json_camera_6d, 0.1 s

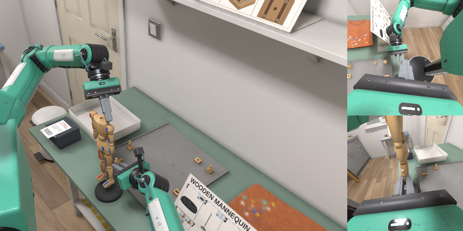R -193 174 1103, -65 -16 74, 74 -37 56, 7. L -205 7 1010, 23 97 -9, -92 19 -34, 0. Base. Camera 1795, 5 -80 -60
{"right": {"position": [-0.193, 0.174, 1.103], "rotation": [-0.186, -0.913, -0.363, 0.738, -0.374, 0.562], "gripper": 0.007}, "left": {"position": [-0.205, 0.007, 1.010], "rotation": [0.311, -0.164, -0.936, -0.921, 0.191, -0.339], "gripper": 0.000}, "base": [0.000, 0.000, 0.000]}

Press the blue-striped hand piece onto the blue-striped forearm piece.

{"right": {"position": [-0.205, 0.164, 1.114], "rotation": [-0.186, -0.913, -0.363, 0.737, -0.374, 0.563], "gripper": 0.000}, "left": {"position": [-0.205, 0.012, 1.013], "rotation": [0.311, -0.164, -0.936, -0.921, 0.190, -0.339], "gripper": 0.000}, "base": [0.000, 0.000, 0.000]}
